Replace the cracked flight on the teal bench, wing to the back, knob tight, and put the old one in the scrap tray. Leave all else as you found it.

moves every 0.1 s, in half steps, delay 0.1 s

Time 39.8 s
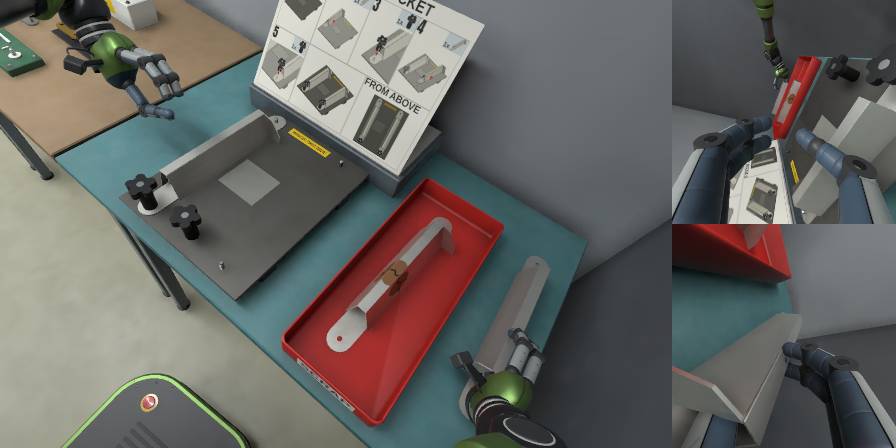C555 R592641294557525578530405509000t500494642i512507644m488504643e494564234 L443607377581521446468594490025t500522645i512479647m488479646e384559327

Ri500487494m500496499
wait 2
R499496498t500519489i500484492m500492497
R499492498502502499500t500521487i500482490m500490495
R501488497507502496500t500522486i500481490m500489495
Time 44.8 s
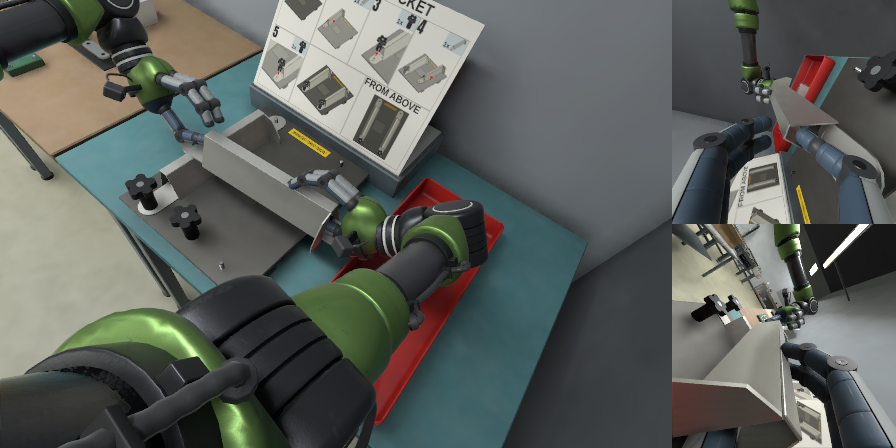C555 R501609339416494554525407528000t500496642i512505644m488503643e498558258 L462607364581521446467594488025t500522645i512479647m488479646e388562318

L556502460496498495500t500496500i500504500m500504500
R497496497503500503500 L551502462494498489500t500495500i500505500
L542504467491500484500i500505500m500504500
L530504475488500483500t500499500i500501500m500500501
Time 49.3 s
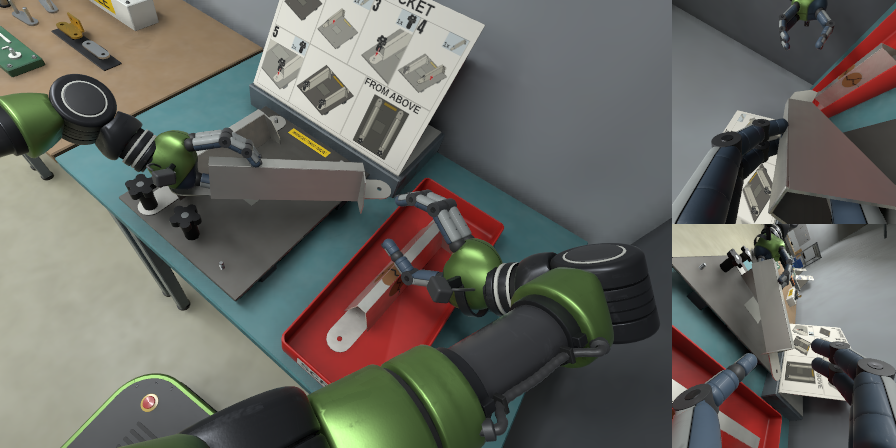C555 R538603322443524578517410540059t500461646i512538646m488538647e499561244 L483609349598501518506592462000t500505641i512496643m488497643e374568286

R545484517489564518500 L508492480501438497500
R534488508491554518500 L510492484501448497500
R533490504494550519500 L511494484502454499500
R531492498492552521500 L513494483502456499500
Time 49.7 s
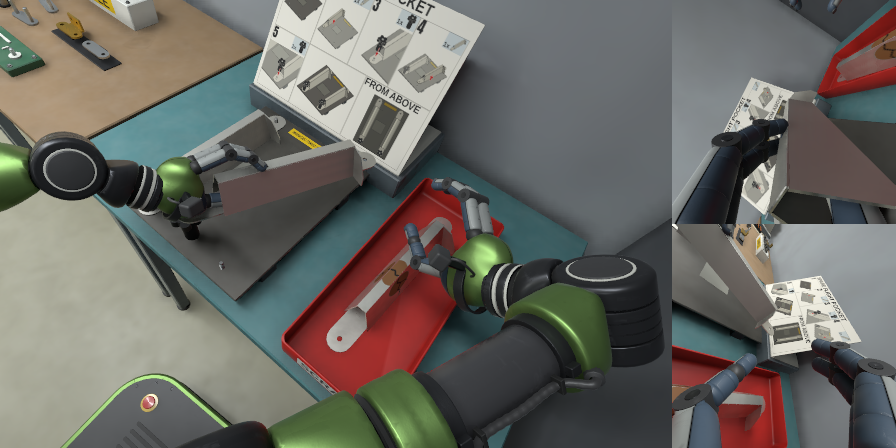C555 R547601326473526593540415535060t500461646i512538646m488538647e493564240 L484609347585502553518592467000t500505641i512496643m488497643e363567279

R531492492494558525500 L513494481502458499500
R530494482492564532500 L511496484501460497500
R529498472492572540500 L509508489503464497500
R527504460491578549500 L506524492503472497500
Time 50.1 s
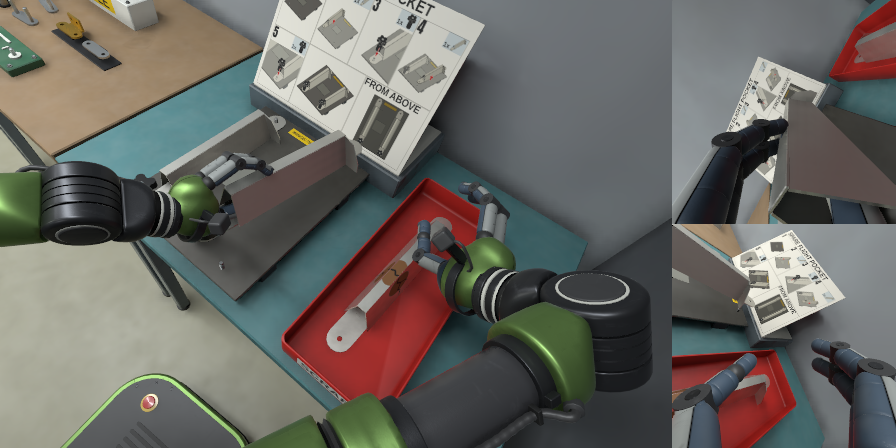C555 R554600325502529596563425521060t500461646i512538646m488538647e487566237 L486610345569503572525593472000t500505641i512496643m488497643e363567283

R516514446492582558500 L501544496
R504522436492584564500 L499552498
R486530427493584570500 L497548499499498498500
R472536423494582571500 L497534499
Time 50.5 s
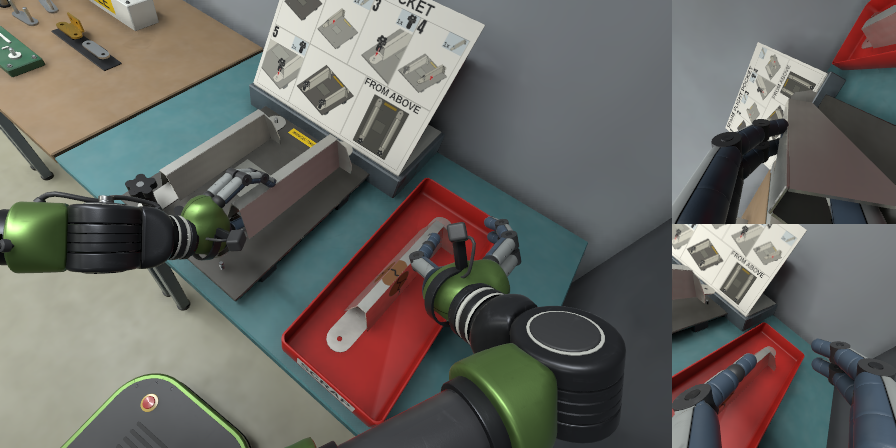C555 R557603315535541585587452488060t500461646i512538646m488538647e476568231 L487617345562502578528593476000t500505641i512496643m488497643e369568286

R457540420497578573500 L497518499
R448540425498570570500
R450534438500554557500
R461524458499538542500 L497498499502500499500
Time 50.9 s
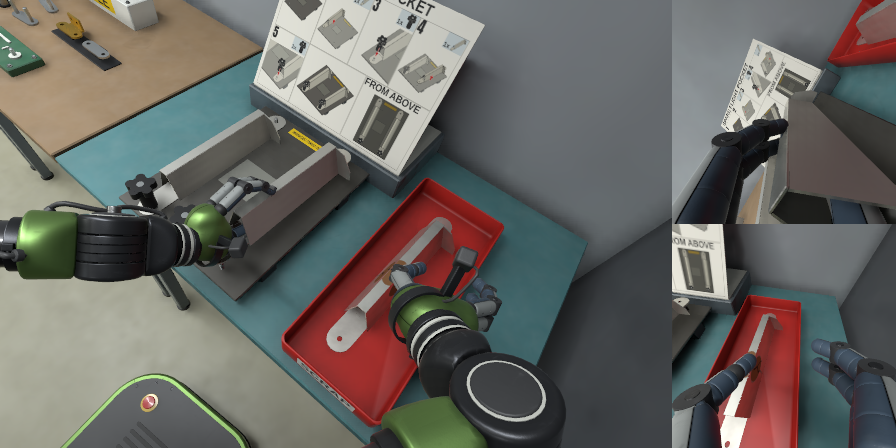C555 R551610302547560564585488449060t500461646i512538646m488538647e462568225 L487621344562502578528593475000t500505641i512496643m488497643e371568286

R477512476
hold
R495500497501502502500
R497498499
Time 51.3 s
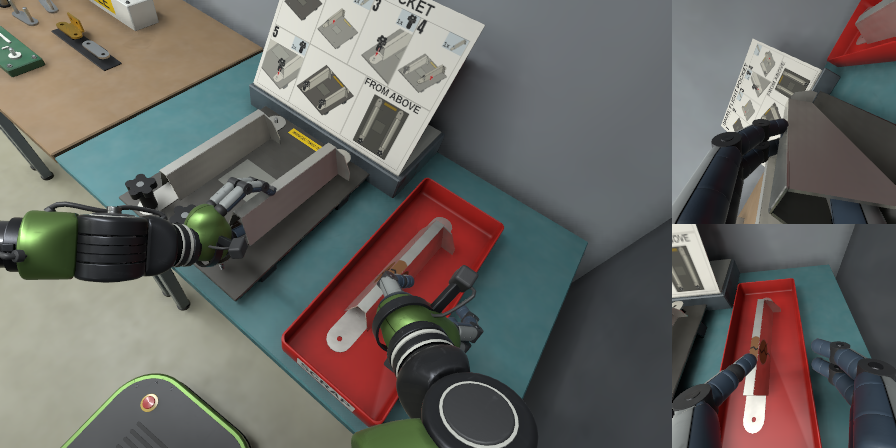C555 R547613298545567559579499439060t500461646i512538646m488538647e456567222 L487621344562502579528593475000t500505641i512496643m488497643e371568286

hold
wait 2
L497494499
L496494501
hold
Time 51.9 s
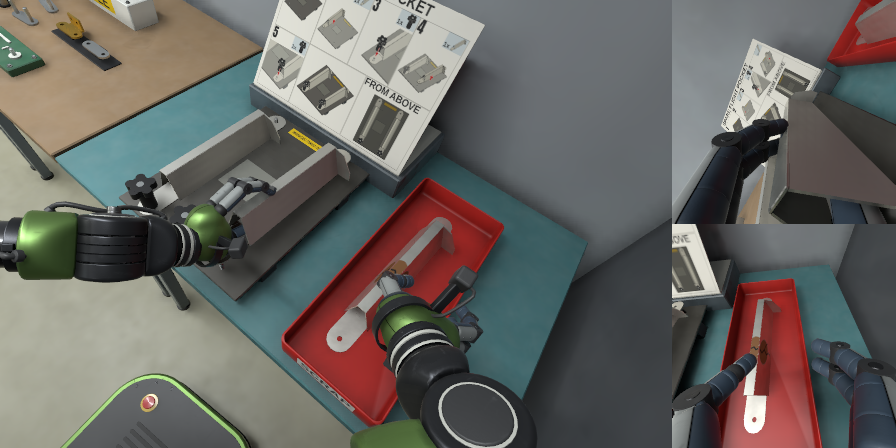C555 R547613298546567559579500439060t500461646i512538646m488538647e456567222 L487621344562502578528593475000t500505641i512496643m488497643e371568286

hold
L497494499
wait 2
L499502498
L499508498501502497500
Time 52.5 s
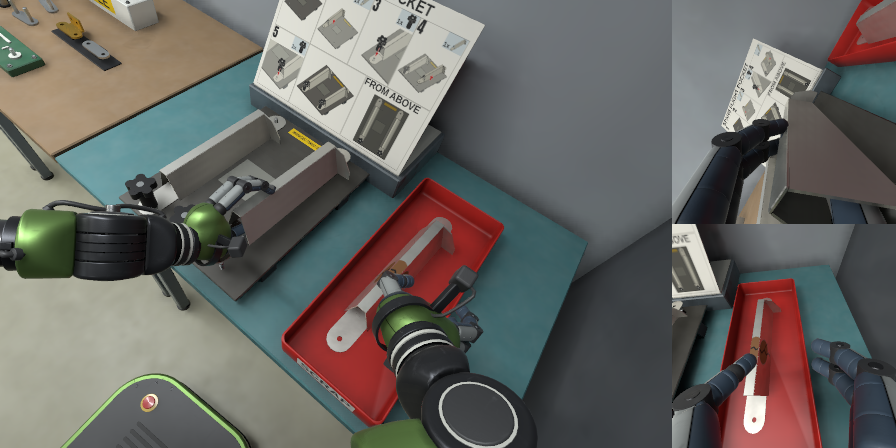C555 R547613298546567559579500439060t500461646i512538646m488538647e456567222 L487620345562502579528593475000t500505641i512496643m488497643e370568286

L502514499
L500514500501502497500
L498510501i500517490m500510495
L494508502
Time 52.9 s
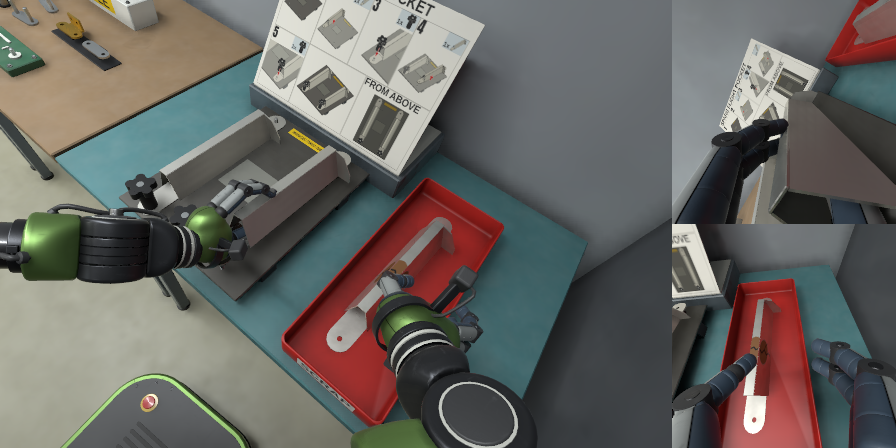C555 R547613298546567559579500439060t500461646i512538646m488538647e456567222 L487623344562502578528593475000t500505641i512496643m488497643e372568286

hold
L498500501
L501498497
L504500494
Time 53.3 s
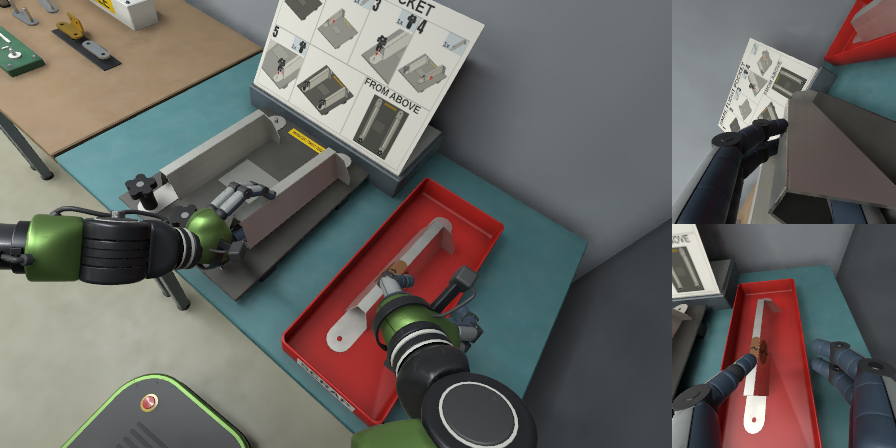C555 R547613298546567559579500439060t500461646i512538646m488538647e456567222 L487624345563502578528593475000t500505641i512496643m488497643e372568286

L504500492
hold
L499498498
L494498502
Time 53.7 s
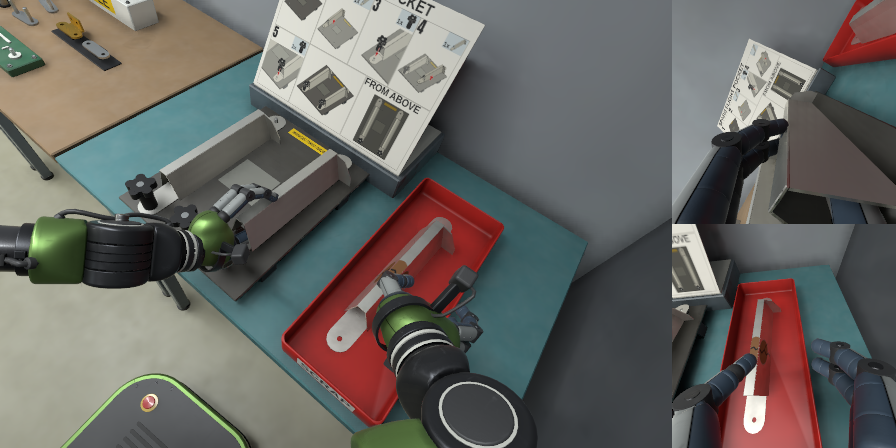C555 R547613298546567559579500439060t500461646i512538646m488538647e456567222 L488625344563502578528593475000t500505641i512496643m488497643e373568287

L492500503
L491500503
hold
L496498499
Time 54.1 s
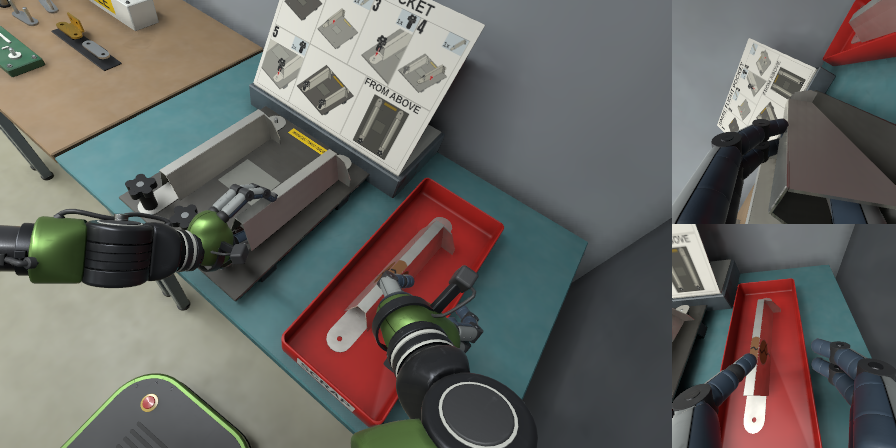C555 R547613298546567559579500439060t500461646i512538646m488538647e456567222 L487625345563502578528593475000t500505641i512496643m488497643e373568287

L499502498
L501504497
L501508497502500499500
L500506500501500504500
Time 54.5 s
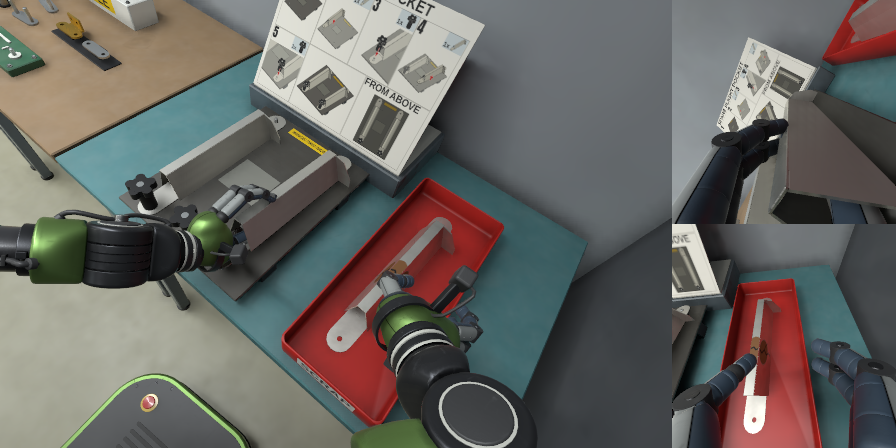C555 R547613298546567559579500439060t500461646i512538646m488538647e456567222 L487626345563502578528593475000t500505641i512496643m488497643e373568287

L498502501498500513500
L498496501493500523500
L497494499487500532500
L497494497483500533500
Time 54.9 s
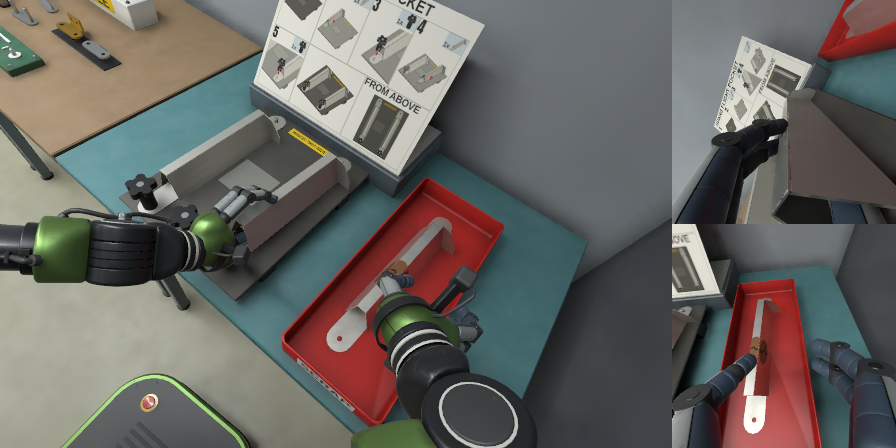C555 R547613298546567559579500439060t500461646i512538646m488538647e456567222 L487627345562507578522594474000t500505641i512496643m488497643e374568287

L499496496483500526500
L499496496485498518500
L499496498489498510500
L497496499
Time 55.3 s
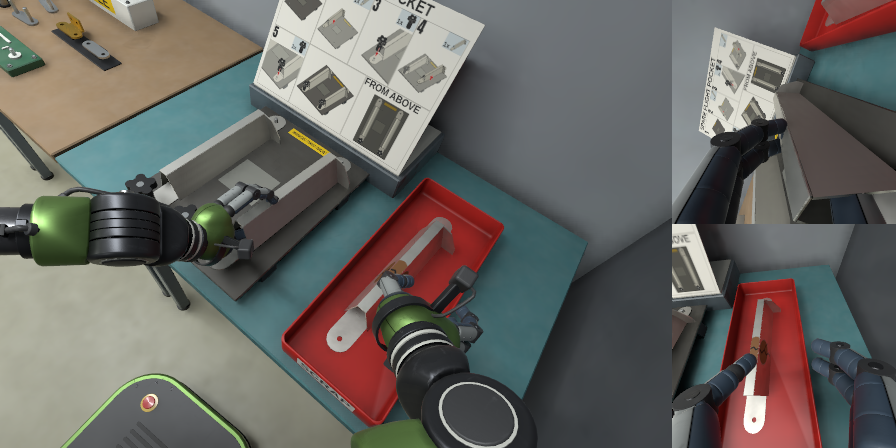C555 R547613298546567559579500439060t500461646i512538646m488538647e456567222 L487627345560523576507594466000t500505642i512495644m488497643e374568287

hold
hold
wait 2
L497500499
Lt500479487i500519489m500509496
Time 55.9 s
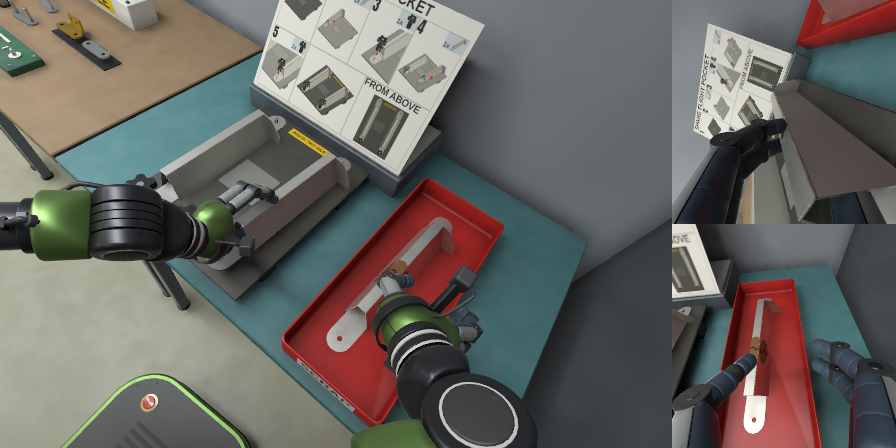C555 R547613298546567559579500439060t500461646i512538646m488538647e456567222 L487627345559526576506593464000t500506642i512495644m488497643e374568287

L497500499
hold
hold
L497500499
L497506497
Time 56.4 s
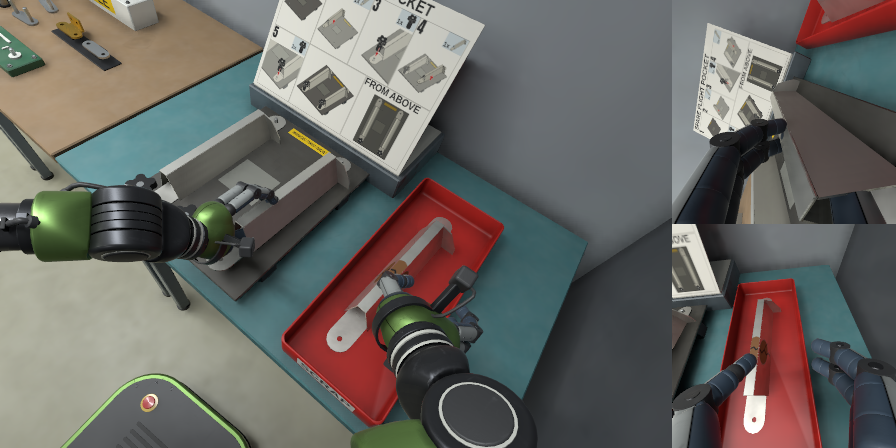C555 R547613298546567559579500439060t500461646i512538646m488538647e456567222 L487627344559526576506593464000t500506642i512494644m488497644e374568287

L495508497
L495508497
hold
L496502499
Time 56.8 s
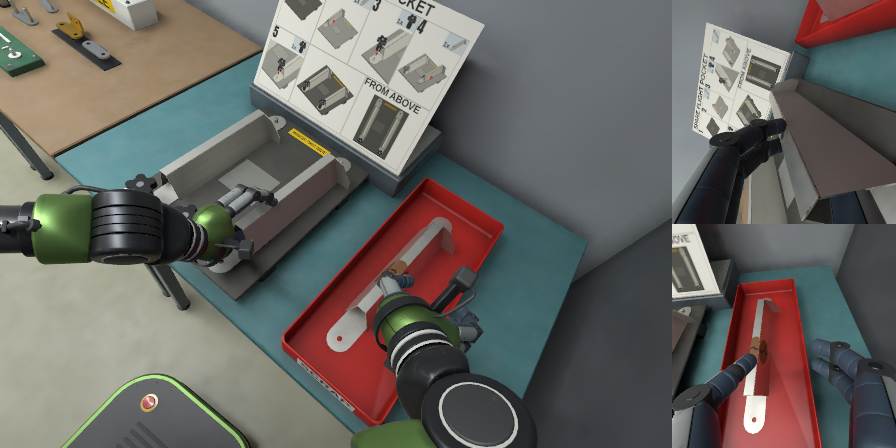C555 R547613298546567559579500439060t500461646i512538646m488538647e456567222 L487629344560526576506593464000t500506642i512494644m488497644e374568287

L497500499
L499500496
L501500496
hold
hold
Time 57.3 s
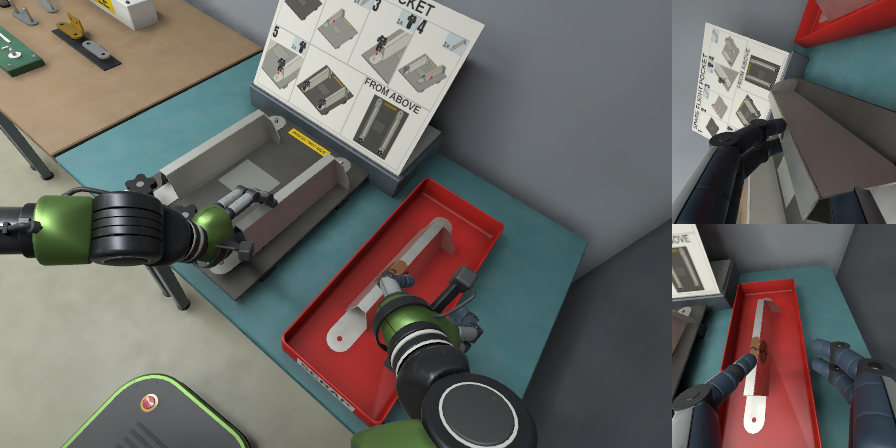C555 R547613298546567559579500439060t500461646i512538646m488538647e456567222 L487629344560526576506593464000t500506642i512494644m488497644e374568287

L497500499
hold
L496500499
hold
hold
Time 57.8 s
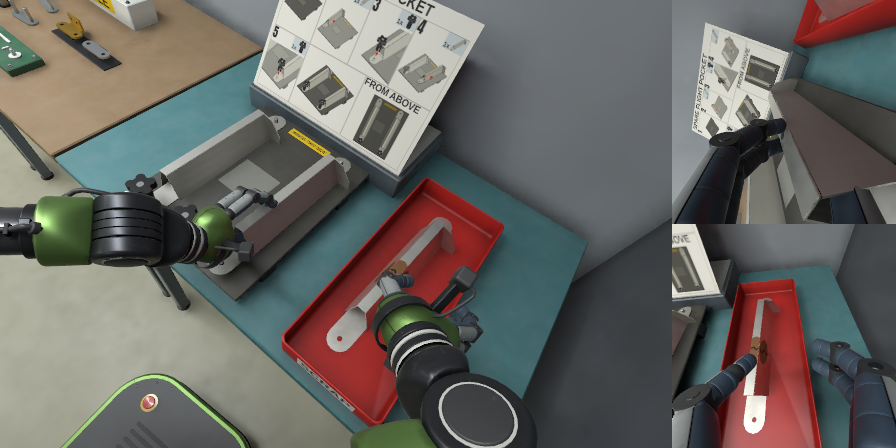C555 R547613298546567559579500439060t500461646i512538646m488538647e456567222 L487629344560526576506593464000t500506642i512494644m488497644e374568287

L497500499
L497502497
L497506497
L497510497
L496512495
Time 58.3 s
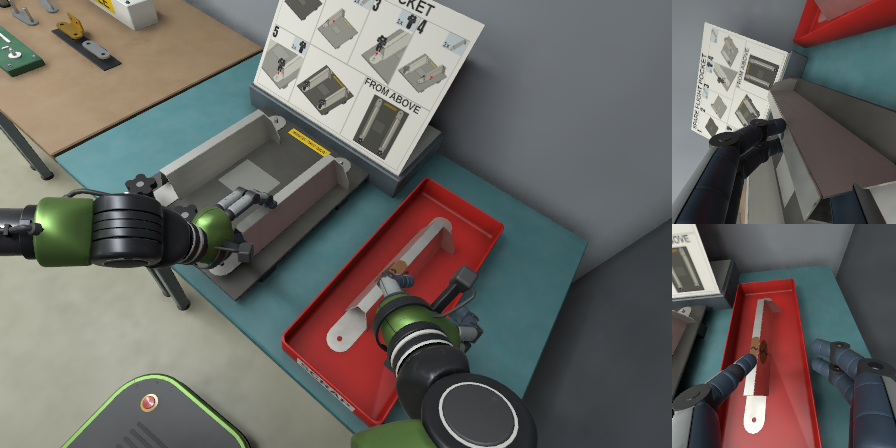C555 R547613298546567559579500439060t500461646i512538646m488538647e456567222 L487630344560526576506593464000t500506642i512494644m488497644e374568287

L496510495
L497508497
hold
hold
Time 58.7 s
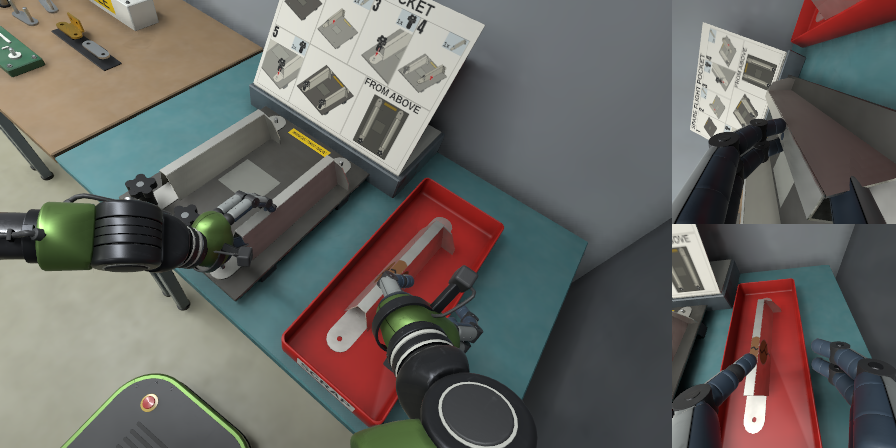C555 R547613298546567559579500439060t500461646i512538646m488538647e456567222 L486632343560525576506593464000t500506642i512494644m488496644e375568287

hold
Lt500489494i500511495m500505497
L497500499495498504500t500501500i500501500m500501500
L497500499493498504500t500502500i500499500m500499500
L497498497491498505500t500503500i500497500m500497500
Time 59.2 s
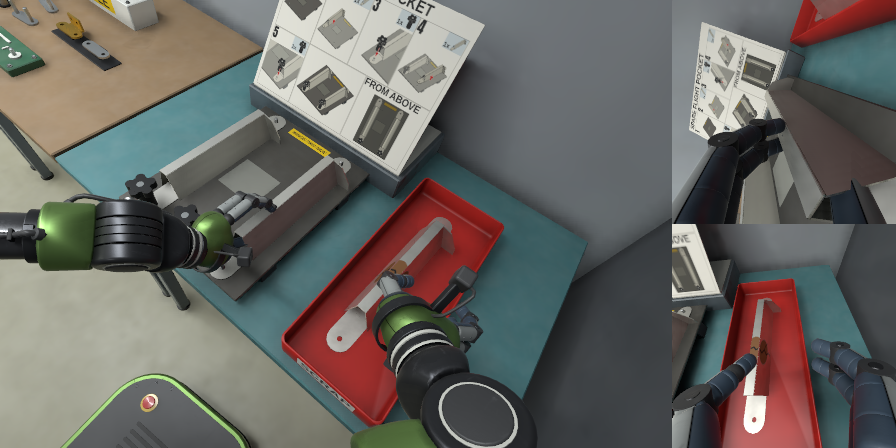C555 R547613298546567559579500439060t500461646i512538646m488538647e456567222 L486632343560526576505593464000t500507642i512493644m488496644e375568287

L491494492487498511500t500503500i500497500m500496500
L487490485480500517500t500509501i500491501m500488501
L475488470472500524500t500513503i500489502m500487502
L464490455467500528500t500514503i500492502m500489502
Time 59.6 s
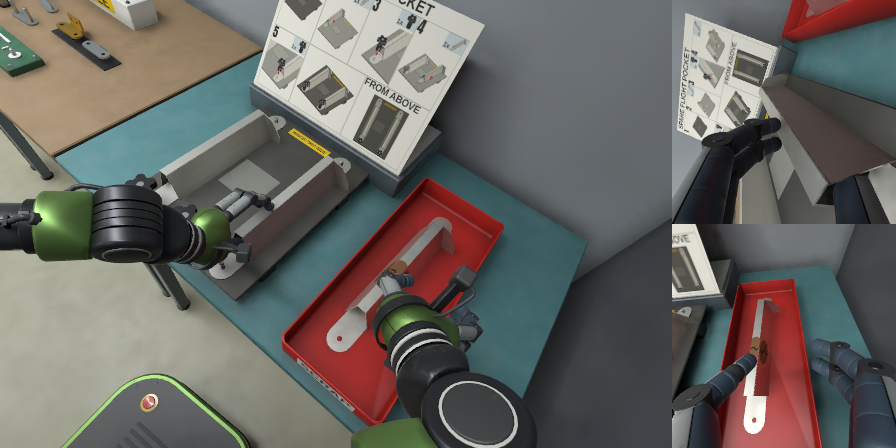C555 R547613298546567559579500439060t500461646i512538646m488538647e456567222 L485632342557537573499590456009t500514643i512486645m488488645e374568287

L453490440470500525500t500513502i500495501
L446486433477500518500t500509502m500497501
L448466437484500514500t500501501
L456442449487500511500t500502500i500493500m500492500
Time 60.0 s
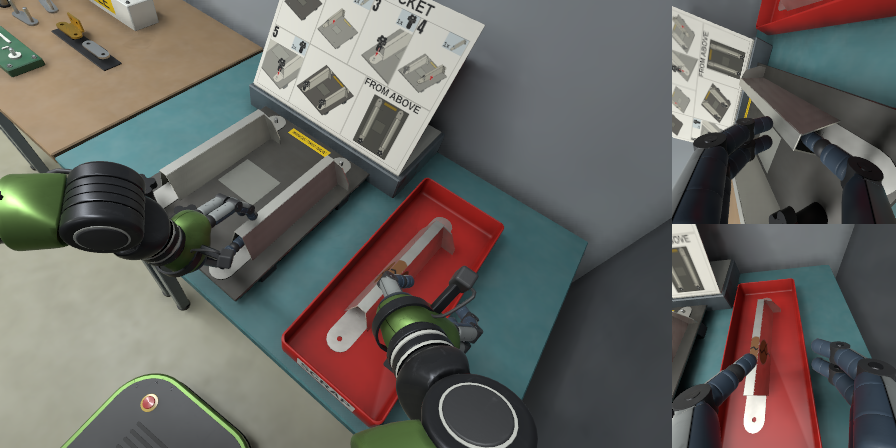C555 R547613298546567559579500439060t500461646i512538646m488538647e456567222 L477630332552555566487581442031t500528646i512480646m488480646e370568286

L475414470488498508500t500509499i500485500m500484500
L492404490487490504500m500486500
L496420508473472502500
L487450519461450502500
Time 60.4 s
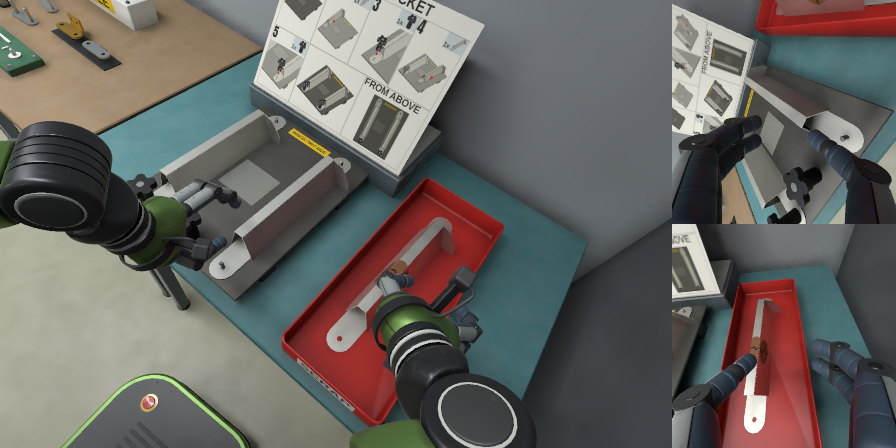C555 R547612298546567559579500439060t500461646i512538646m488538647e456567222 L473617327547563562485575435051t500535645i512467646m488467647e365568285

L472482524446432503500
L459502524437422502500
L453510524433418501500
L449514525431416502500
